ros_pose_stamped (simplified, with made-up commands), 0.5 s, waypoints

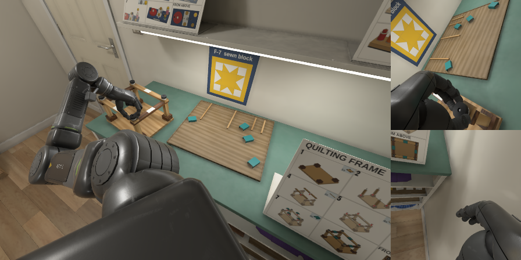R 277 -376 204, -25 4 -97, 95 -16 -26, 96, tips 15 -12 123, 21 106 124, 4 106 125, -13 107 122, -28 104 102. L 30 665 168, 0 0 -100, -99 14 0, 17, tips 22 -31 124, 23 -65 125, 6 -61 124, -10 -43 56, -22 -42 51. Base. Head 62 46. Camera 26 72 618, 33 62 -72, 88 -47 0
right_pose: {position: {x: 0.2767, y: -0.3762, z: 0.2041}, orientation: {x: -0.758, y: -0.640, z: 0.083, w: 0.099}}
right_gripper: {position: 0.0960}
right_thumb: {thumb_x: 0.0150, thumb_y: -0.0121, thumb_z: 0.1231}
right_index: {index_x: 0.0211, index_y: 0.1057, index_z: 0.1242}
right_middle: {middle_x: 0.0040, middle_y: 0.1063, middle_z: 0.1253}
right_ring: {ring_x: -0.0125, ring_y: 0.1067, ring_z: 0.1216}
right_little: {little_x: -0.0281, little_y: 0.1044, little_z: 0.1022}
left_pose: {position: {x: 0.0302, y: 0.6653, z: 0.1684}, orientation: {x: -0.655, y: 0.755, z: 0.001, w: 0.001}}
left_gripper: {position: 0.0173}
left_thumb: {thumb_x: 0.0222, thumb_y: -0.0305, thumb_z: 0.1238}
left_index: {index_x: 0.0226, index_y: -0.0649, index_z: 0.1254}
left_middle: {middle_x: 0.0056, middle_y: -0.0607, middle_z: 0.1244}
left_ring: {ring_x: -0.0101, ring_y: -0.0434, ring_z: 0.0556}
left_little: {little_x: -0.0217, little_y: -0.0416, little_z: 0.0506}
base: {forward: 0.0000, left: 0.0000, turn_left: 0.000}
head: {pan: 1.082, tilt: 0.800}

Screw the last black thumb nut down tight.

right_pose: {position: {x: 0.2769, y: -0.3762, z: 0.2040}, orientation: {x: -0.758, y: -0.640, z: 0.083, w: 0.100}}
left_pose: {position: {x: 0.0302, y: 0.6644, z: 0.1687}, orientation: {x: -0.697, y: 0.717, z: 0.000, w: 0.002}}
left_gripper: {position: 0.0016}
left_thumb: {thumb_x: 0.0158, thumb_y: -0.0495, thumb_z: 0.1172}
left_index: {index_x: 0.0232, index_y: -0.0553, index_z: 0.1224}
left_middle: {middle_x: 0.0060, middle_y: -0.0546, middle_z: 0.1223}
left_ring: {ring_x: -0.0102, ring_y: -0.0437, ring_z: 0.0554}
left_little: {little_x: -0.0213, little_y: -0.0416, little_z: 0.0506}
